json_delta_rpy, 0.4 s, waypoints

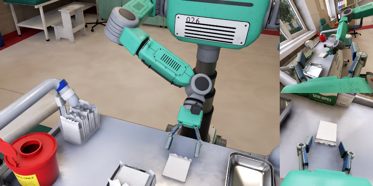R 600 38 881, 79 1 -62, 2 -100 0, 76. L 391 270 1157, 45 -89 -7, -89 -44 -7, 116. Base. Camera 1132 122 1443, -77 -32 -55, -39 92 0

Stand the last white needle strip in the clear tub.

{"right": {"position": {"x": 11.8, "y": 0.1, "z": -10.8}}, "left": {"position": {"x": 0.0, "y": 0.3, "z": 0.0}, "rotation": {"roll": 0.1, "pitch": 0.0, "yaw": 0.0}}, "base": {"forward": 0.0, "left": -0.1, "turn_left": 0.0}}
